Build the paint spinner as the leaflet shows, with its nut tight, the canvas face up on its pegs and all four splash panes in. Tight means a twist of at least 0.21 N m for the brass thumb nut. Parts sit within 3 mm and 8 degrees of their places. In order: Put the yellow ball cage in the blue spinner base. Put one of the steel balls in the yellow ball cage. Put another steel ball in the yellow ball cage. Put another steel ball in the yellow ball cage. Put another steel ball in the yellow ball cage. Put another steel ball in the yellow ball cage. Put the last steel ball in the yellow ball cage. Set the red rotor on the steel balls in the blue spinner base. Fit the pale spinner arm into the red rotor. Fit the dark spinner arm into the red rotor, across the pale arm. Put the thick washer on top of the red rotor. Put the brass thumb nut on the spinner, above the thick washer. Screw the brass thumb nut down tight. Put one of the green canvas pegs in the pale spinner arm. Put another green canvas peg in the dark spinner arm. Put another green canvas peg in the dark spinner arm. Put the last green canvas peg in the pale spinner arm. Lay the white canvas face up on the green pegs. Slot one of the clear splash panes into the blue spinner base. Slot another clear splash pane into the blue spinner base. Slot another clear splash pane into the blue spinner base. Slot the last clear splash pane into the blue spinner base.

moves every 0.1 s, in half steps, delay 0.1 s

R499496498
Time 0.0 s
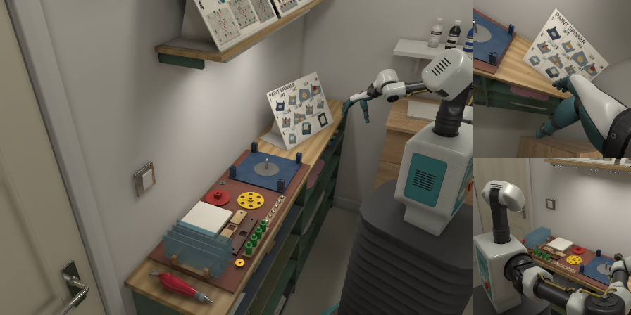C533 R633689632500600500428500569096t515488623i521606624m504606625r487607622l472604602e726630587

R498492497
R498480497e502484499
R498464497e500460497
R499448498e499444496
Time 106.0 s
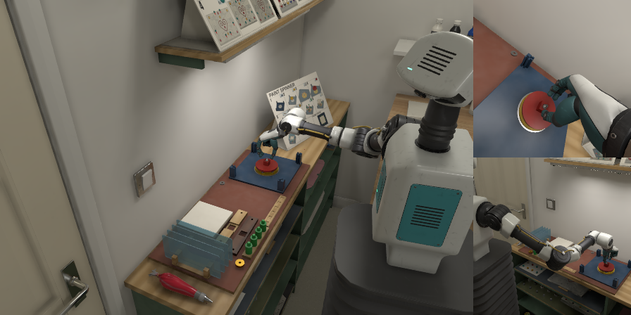C533 R533719599498600500409498542035t525526625i524578626m506575627r490540567l478539560e616668536

Rt534558461i502555474m498569478r493579545l487544544
Rt499558457i500533478m498552474r494597512l480573524
Rt486537472i500514487r496572482l485571493
Rt490514489i500504496m500504496r500521489l495534486
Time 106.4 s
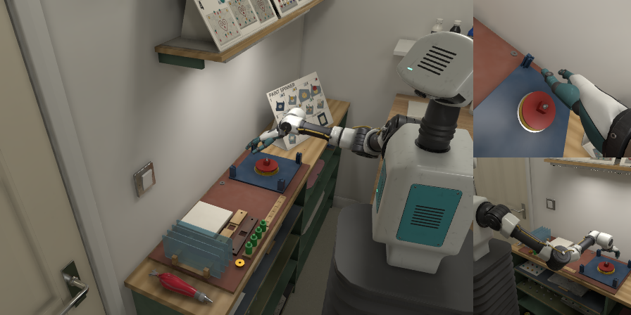C533 R533719599498600500409498542034t566595579i527640601m505648607r483627612l461597603e616668536

Rt497501500i501497503m500490509r500502498l500511491
Rt498492510i501486513m500449523r502472515l501496503
Rt490486516i502481515m500404499r505423507l507458514
Rt480481516i502479514m501408451r507406466l516424494
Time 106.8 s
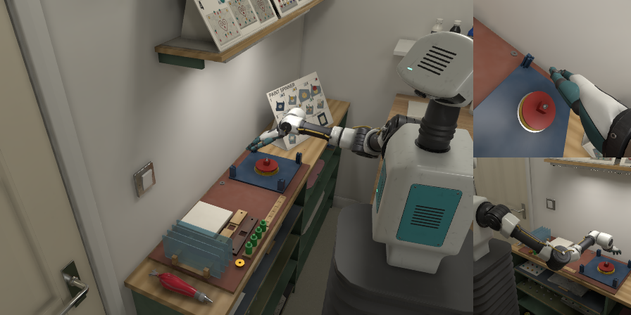C533 R533719599498600500409498542011t557597582i528633608m505613626r484618616l461613594e616668536

Rt479485509i501486508m501449441r505437441l516432461
Rt485493502i500492504r502481454l518470455
Rt494497500i500493504m500499491l504496473
Rt499497501m500501494l500500492
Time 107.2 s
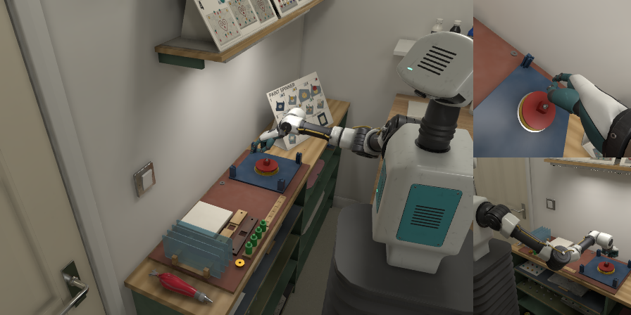C533 R533719599498600500409498542000t533581594i529614619m505539569r490537563l479537561e617668536

R501496494500498500500r500500498l500500497
R496498482500496500500t500498501r500501496l500501498
R491500466502492499500t500499500r500500498l500500498
R487502444502486499500t499500500r500500498l500500499
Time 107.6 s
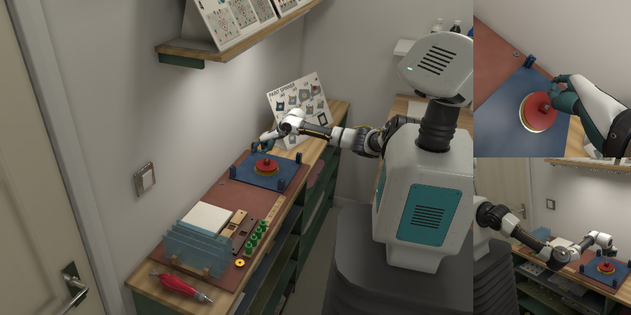C533 R532719597498600500408498540000t533578595i529610622m505540564r490537560l478537555e617668536

R481502428500482500500r500500499
R476504412500478500500
R473506401500474500500
R473508394499474498500
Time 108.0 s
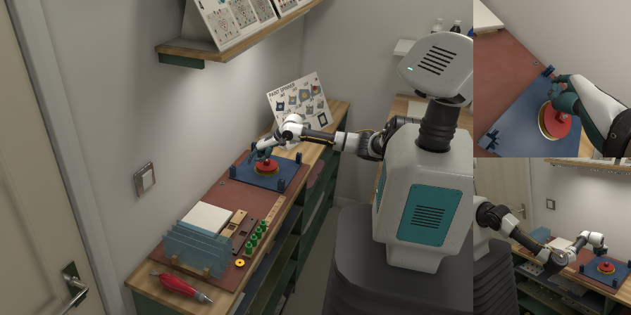C533 R528721581499600501404498526000t532578595i529610622m505540564r490537559l478537555e621670534

R471508393499474498500
R470508391500472500500
R470508391500472500500
R470508394499472498500
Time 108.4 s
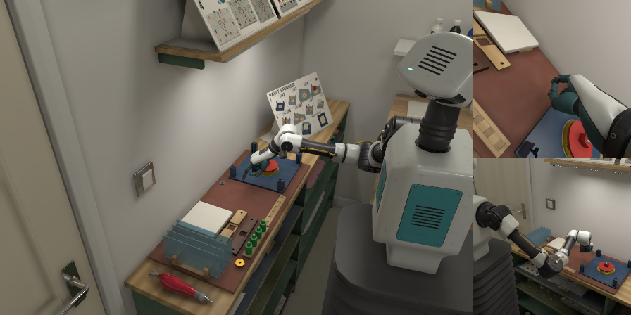C533 R522723559499600501400499507000t532578595i529610622m505540564r490537559l478537555e621678528

R471506398499472498500
R473506401500474500500
R475506407500476500500
R477506416500480500500
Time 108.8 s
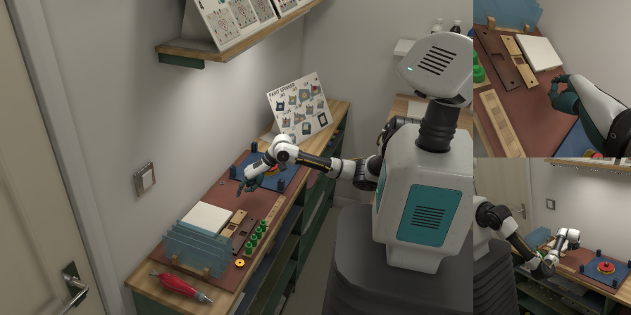C533 R517725537499600500401500487000t532578595i529610622m505540564r490537559l478537555e615688517

R479504425500482500500
R484504434500482500500
R485502443500484500500
R487502452500488500500
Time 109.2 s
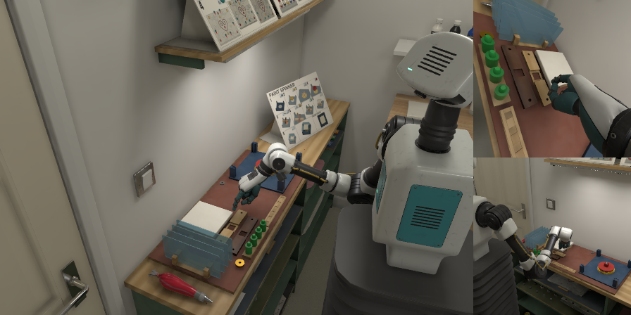C533 R513726523499600501403500474000t532578595i529610622m505540564r490537559l478537555e609696505

R489500460499490498500
R491500469499492498500
R494500477500494500500
hold
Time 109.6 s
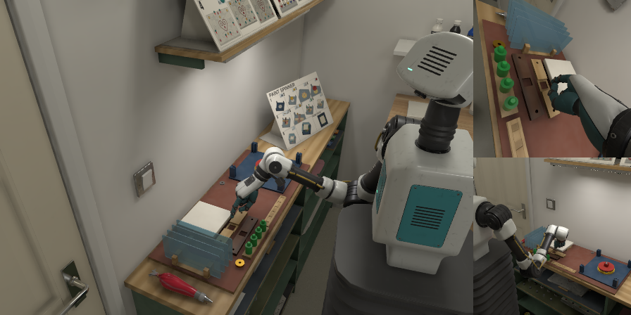C533 R510727515500600500406500467000t532578595i529610622m505540564r490537559l478537555e604698498

hold
R500496497
hold
hold
R499498498
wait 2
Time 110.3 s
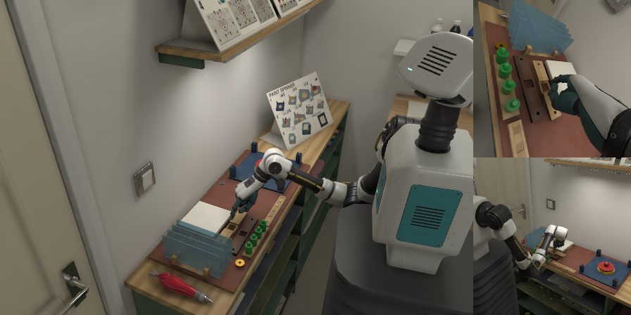C533 R510727514500600500406500467000t532578595i529610622m505540564r490537559l478537555e603699496

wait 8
R500512497
R499524496
R499530496
R499530496
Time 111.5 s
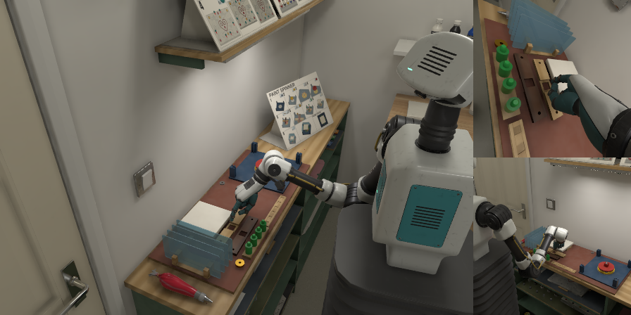C533 R510730514500600500406500467000t532578595i529610622m505540564r490537559l478537555e604699495

R500526497
R500522497
R502516499
R502510499
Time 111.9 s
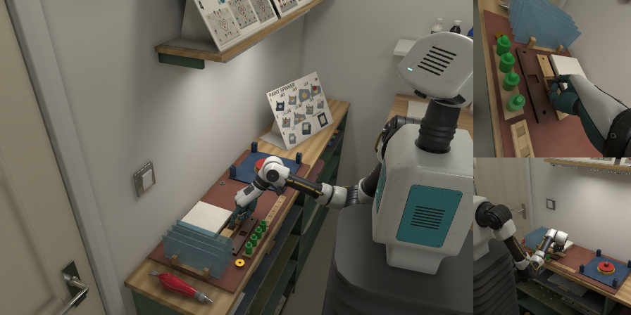C533 R510736514500600500406500467000t532578595i529610622m505540564r490537559l478537555e604700493

R502504503
R503500508
R507496512
R510496515
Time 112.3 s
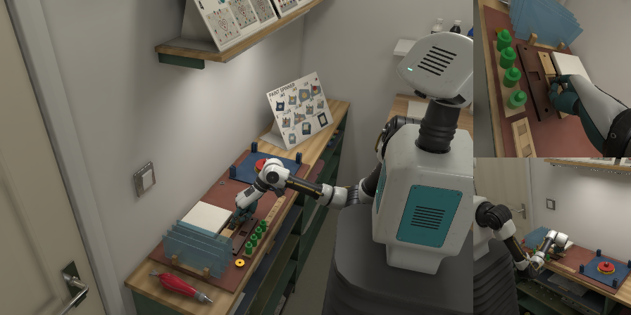C533 R510738515500600500406500467000t532578595i529610622m505540564r490537559l478537555e605700494

R512496521i500501499
R513498526i499500500
R514498530i499500500
R518498532i499499500
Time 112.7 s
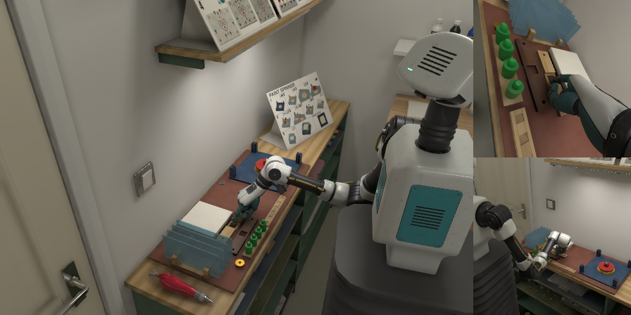C533 R513738519500600500406500467000t532578595i529611621m505540564r490537559l478537555e607698499

R519498534
R516496530i499498500
R511496524i499498501
R508498517i500498501
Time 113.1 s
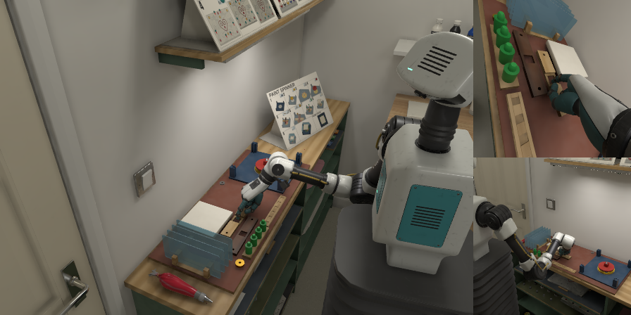C533 R516738526500600500406500467000t532578595i529611621m505540564r490537559l478537555e611695506

R506498508
Ri500497501
Ri499497501
hold
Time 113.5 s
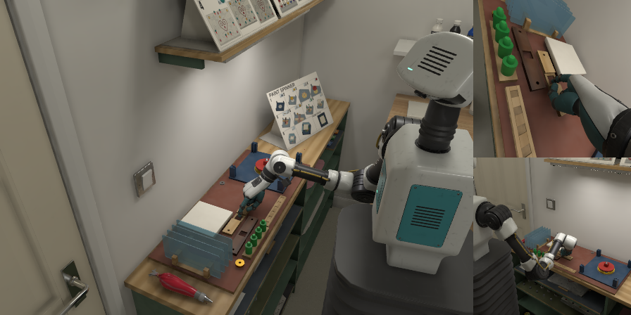C533 R517738529500600500406500467000t532578595i529610621m505540564r490537559l478537555e612694508

hold
hold
R499488498
R499476498
R499466498
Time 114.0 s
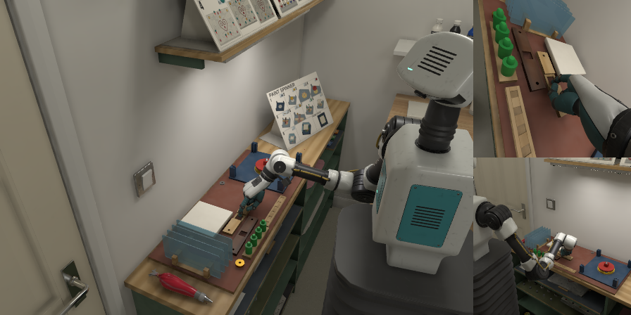C533 R517737529500600500406500467000t532578595i528609622m505540564r490537559l478537555e612694508

R500468497i500501500
R500476497
hold
hold
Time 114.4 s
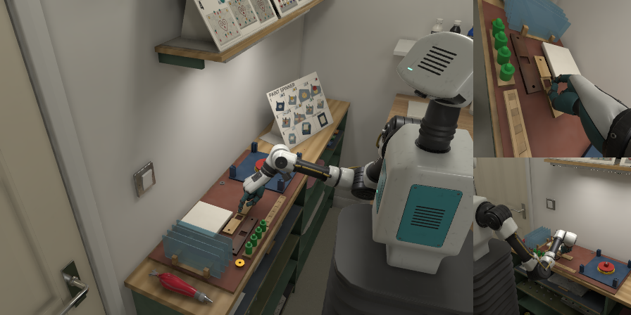C533 R517732529500600500406500467000t532578595i528609622m505540564r490537559l478537555e613693510

hold
Rt500498502m500500501
Rt499484516i499499500m500498512r500500501
Rt494457529i497498502m500510540l500501501
Rt489432527i496496503m500541556r500502505l501501503
Rt486434513i497497502m501564544r500501504
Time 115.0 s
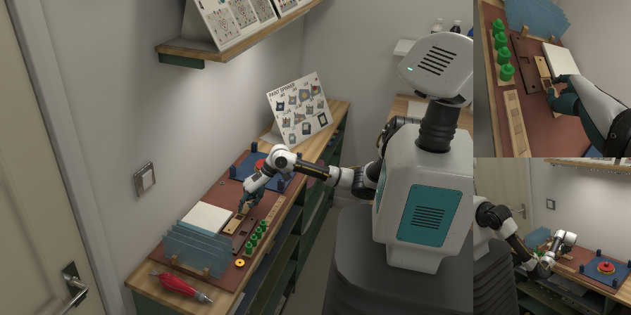C533 R517732529500600500406500467000t531561612i527609622m505538582r490537559l478537555e613693511

Rt488452499i498498501m501554518l501501504
Rt493475495m501528501r500500502
Rt497489497m500509499r500501501l500501501
Rm500503500r500501501
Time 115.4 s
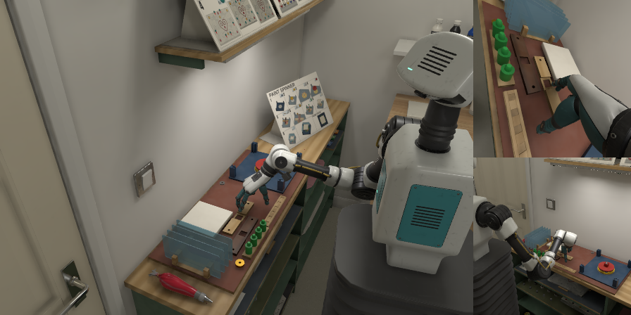C533 R517732529500600500406500467096t516492624i524606624m506603625r490538564l479539559e613693511

Rr500501501
R500498497500502500500t500506501i500497501m500496500r500501502
R496496498500508500500t500512501i500488501m500488500
R492492496500518500500t500515501m500488500
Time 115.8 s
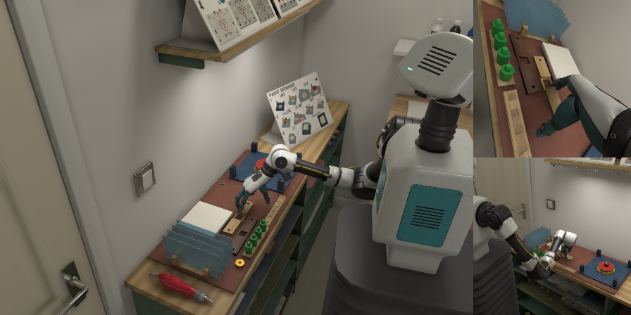C533 R517732529500600500405500468096t515492624i524603625m506603625r490540566l479539559e613693510

R486488496500530500500t500513500i500489500m500488500
R482486496500540500500t500513500i500489500m500488500
R478484495500550500500t500506500i500488500m500488500
R476484496500554500500t500506500i500496500m500495500
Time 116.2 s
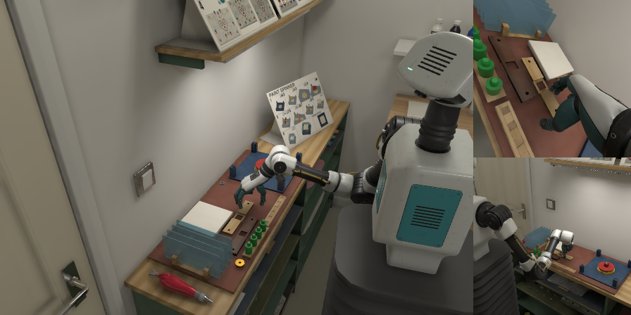C533 R514730529500600500400500491062t515509624i523586626m506586625r490540566l479539559e611695506

R476484496502550499500i500496500m500496500
R479484496502546499500t500504500i500499500m500498500r500500499
R483488495502540499500t500501500i500498500r499500500
R485490497502532499500t500504500i500498500m500497500
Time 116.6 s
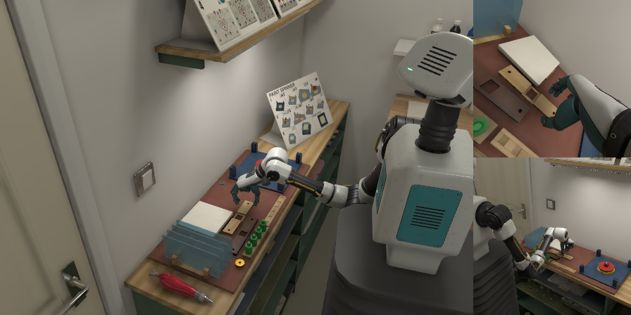C533 R509727528500600500404500527053t515514624i523582626m506581625r490540566l479539559e604700494

R489492496502526499500t500499500i500499500m500499500r500500501
R493492498501518502500t500499500
R496494498501510502500m500501500
hold
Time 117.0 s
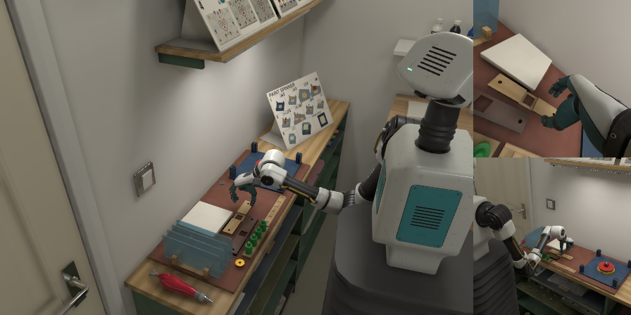C533 R507726528499600500410500543051t515514624i523580626m506579625r490540566l479539559e599701488

hold
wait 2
R500510497
R500524497
R500532497
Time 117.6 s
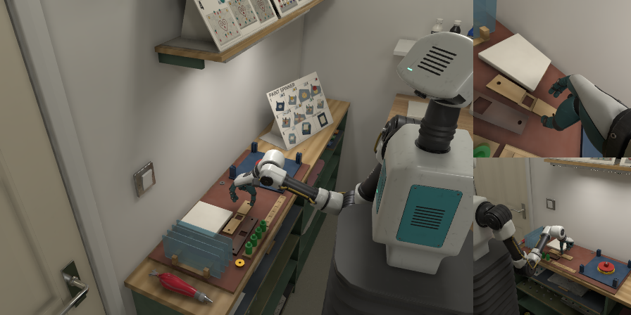C533 R507727528499600500410499543052t515513624i523580626m506580625r490540567l479539559e599701487

R499530496
R500528497
R500524497500500500500
R500518497
